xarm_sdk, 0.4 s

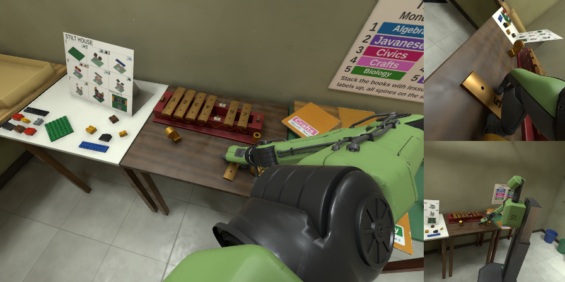R 312 -410 1, 10 -28 -96, 95 32 0, 29, tips 16 16 107, 16 77 108, 6 43 74, -10 40 66. Base. Head -46 53. Camera 102 -54 682, 42 -43 -80, -72 -70 0
arm.set_servo_cartesian([311.9, -409.7, 1.1, 179.8, 17.0, 108.7])
arm.set_gripper_position(255)
arm.move_thumb(16.0, 16.3, 106.8)
arm.move_index(16.1, 76.9, 107.6)
arm.move_middle(6.1, 43.5, 73.8)
arm.move_ring(-10.0, 40.3, 66.0)
base.move(0.0, 0.0, 0.0)
head.move(-45.9, 52.7)

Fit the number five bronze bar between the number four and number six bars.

arm.set_servo_cartesian([312.4, -408.9, -7.5, 180.0, 17.0, 108.8])
arm.move_thumb(15.9, 16.2, 106.7)
arm.move_index(15.3, 78.7, 108.4)
arm.move_middle(6.1, 43.7, 73.5)
arm.move_ring(-10.0, 40.5, 65.7)
base.move(0.1, 0.0, 0.0)
